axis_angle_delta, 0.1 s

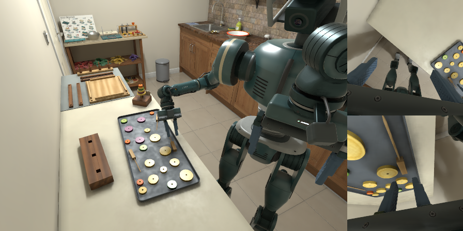R 231 -373 72, 40 53 -75, -80 60 0, 30. L 474 81 404, 0 0 -100, 0 -100 0, 110. Base. Camera 807 68 690, -65 -49 -57, -60 80 0

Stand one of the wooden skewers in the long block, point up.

right position: 0.1 0.0 -0.6; gripper: 2.7
left position: 0.0 0.0 0.0
